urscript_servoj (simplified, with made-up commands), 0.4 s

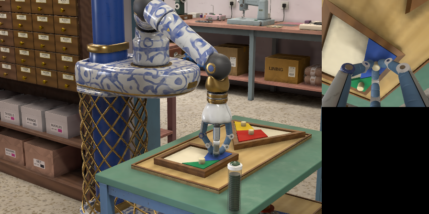R joints -124 -73 -134 71 -56 58 -5, 551 -298 45, -1 -1 -100, 100 7 -1, 12, tips 0 -12 146, 13 8 146, -13 7 146. Torso joints 524. Base. Camera 1363 -1556 578, -61 75 -26, 78 63 -1
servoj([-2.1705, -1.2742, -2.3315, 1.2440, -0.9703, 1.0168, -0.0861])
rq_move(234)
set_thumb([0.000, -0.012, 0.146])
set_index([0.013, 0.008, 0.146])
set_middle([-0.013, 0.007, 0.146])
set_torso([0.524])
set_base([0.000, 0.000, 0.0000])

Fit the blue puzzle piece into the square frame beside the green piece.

servoj([-2.1692, -1.2721, -2.3305, 1.2463, -0.9700, 1.0157, -0.0858])
rq_move(226)
set_thumb([0.000, -0.015, 0.146])
set_index([0.015, 0.009, 0.146])
set_middle([-0.014, 0.008, 0.146])
set_base([0.000, 0.000, 0.0001])
